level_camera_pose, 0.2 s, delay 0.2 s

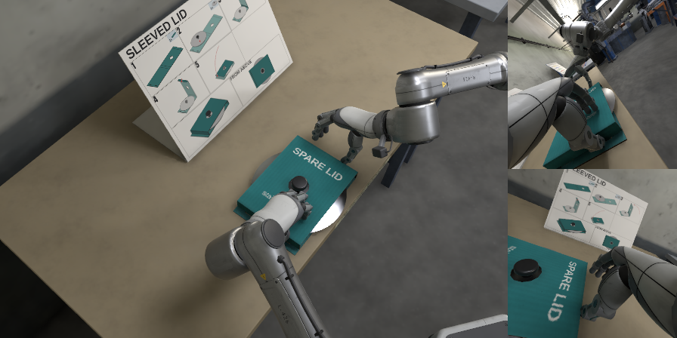R 180 910 634, -28 96 -3, -64 -17 75, 69, tips 12 8 134, 25 93 135, 6 94 135, -11 94 131. L 86 915 442, 24 92 30, -57 39 -73, 51, tips 12 -8 134, 25 -73 135, 6 -77 134, -11 -73 131. Base. Camera 1750, 0 85 53, 100 0 0
R545728409472596497436483575069t500500500i500500500m500500500r500500500 L521729360524592530443539427051t500500500i500500500m500500500r500500500 B500500500

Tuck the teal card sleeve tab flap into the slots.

R545728408472596497436484575070t500499500i501499500m500501500 L521729360524592530443539427030t502479499
